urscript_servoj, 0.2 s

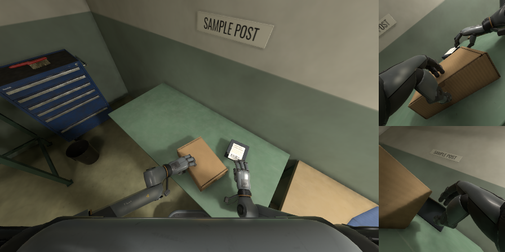R joints -1 47 -71 70 -93 -78 158, 396 -275 66, 83 -8 -55, 55 -7 83, 40, tips 17 19 123, 26 75 124, 6 75 124, -15 75 121. L joints -1 40 -60 100 -8 0 27, 380 4 86, 25 -39 -89, -48 75 -46, 57, tips 16 -10 124, 27 -83 124, 6 -84 124, -16 -84 121. Torso joints 852. Base. Head 0 52. Camera 125 0 800, 61 0 -79, 0 -100 0
servoj([-0.0186, 0.8256, -1.2345, 1.2195, -1.6239, -1.3650, 2.7583]) # right
rq_move(149) # right
set_thumb([0.017, 0.019, 0.123]) # right
set_index([0.026, 0.075, 0.124]) # right
set_middle([0.006, 0.075, 0.124]) # right
set_ring([-0.015, 0.075, 0.121]) # right
servoj([-0.0253, 0.7027, -1.0510, 1.7434, -0.1379, -0.0001, 0.4786]) # left
rq_move(104) # left
set_thumb([0.016, -0.010, 0.124]) # left
set_index([0.027, -0.083, 0.124]) # left
set_middle([0.006, -0.084, 0.124]) # left
set_ring([-0.016, -0.084, 0.121]) # left
set_torso([0.852])
set_base([0.000, 0.000, 0.0000])
set_head([0.0006, 0.9085])

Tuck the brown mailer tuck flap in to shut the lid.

rq_move(150) # right
set_thumb([0.017, 0.018, 0.123]) # right
set_ring([-0.015, 0.074, 0.121]) # right
servoj([-0.0241, 0.6992, -1.0522, 1.7359, -0.1369, 0.0023, 0.4773]) # left
set_middle([0.006, -0.083, 0.125]) # left
set_ring([-0.015, -0.084, 0.121]) # left
set_base([0.000, 0.000, -0.0002])
